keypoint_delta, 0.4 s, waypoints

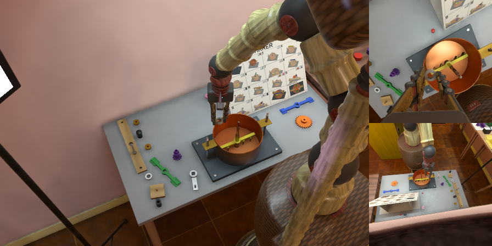R 65 1060 832, -1 100 0, 100 1 -3, 26. Camera 2067, -5 79 61, 100 7 0

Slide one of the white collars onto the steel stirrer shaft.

R571469496508500501496499497
